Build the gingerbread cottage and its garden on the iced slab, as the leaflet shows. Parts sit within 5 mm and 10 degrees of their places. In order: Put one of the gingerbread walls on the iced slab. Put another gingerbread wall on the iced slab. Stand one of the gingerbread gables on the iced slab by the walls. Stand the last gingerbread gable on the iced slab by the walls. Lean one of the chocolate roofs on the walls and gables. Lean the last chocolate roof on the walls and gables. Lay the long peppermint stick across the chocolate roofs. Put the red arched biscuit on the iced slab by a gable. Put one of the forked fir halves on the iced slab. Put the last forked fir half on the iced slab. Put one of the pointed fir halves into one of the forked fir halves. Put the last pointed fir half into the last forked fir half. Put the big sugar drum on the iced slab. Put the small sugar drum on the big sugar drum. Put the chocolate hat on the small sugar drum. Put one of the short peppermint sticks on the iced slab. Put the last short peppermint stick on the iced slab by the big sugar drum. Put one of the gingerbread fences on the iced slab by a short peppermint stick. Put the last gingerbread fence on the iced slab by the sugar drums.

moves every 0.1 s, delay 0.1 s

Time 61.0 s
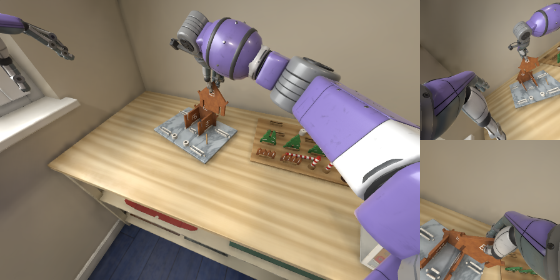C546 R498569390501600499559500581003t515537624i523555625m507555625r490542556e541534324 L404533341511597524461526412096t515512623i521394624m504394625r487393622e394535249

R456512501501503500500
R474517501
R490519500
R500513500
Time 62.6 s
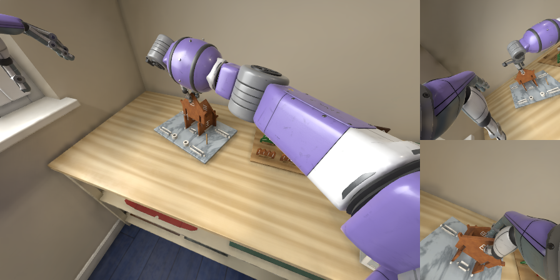C546 R480581390501600501560498580003t515537624i523555625m507555625r490543556e521537320 L404533341511597524461526412096t515512623i521394624m504394625r487393622e394535249

R500515500
R500511500
R500508500
R500507500
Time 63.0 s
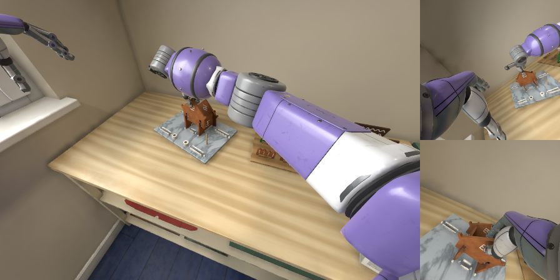C546 R480587390501600501560498580003t515537624i523555625m507555625r490543556e521540319 L404533341511597524461526412096t515512623i521394624m504394625r487393622e394535249

R500507500
R499507499
hold
R500501500
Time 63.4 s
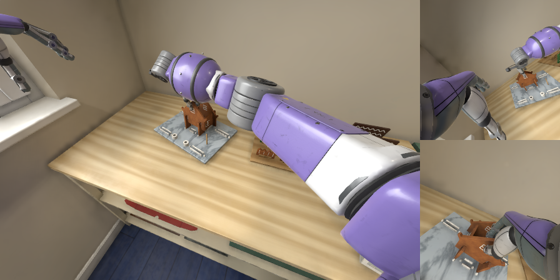C546 R480590390501600501560498580003t515537624i523555625m507555625r490543556e521542319 L404533341511597524461526412096t515512623i521394624m504394625r487393622e394535249

hold
hold
hold
R500509500
R500517500i499494498m499491496
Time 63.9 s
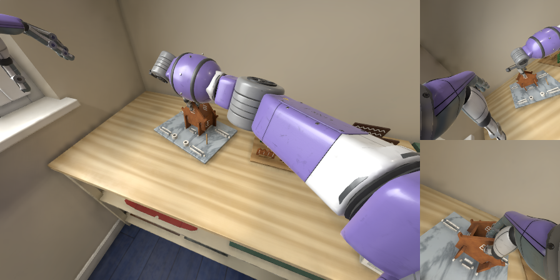C546 R480590390501600501560498580003t515537624i523555625m507555625r490543556e521542319 L404533341511597524461526412096t515512623i521394624m504394625r487393622e394535249

R500518500
R500513500t501510497i499495498m499494497
R500507500t500504499i500498499m500498499
Rt500499500i500501500m500501500
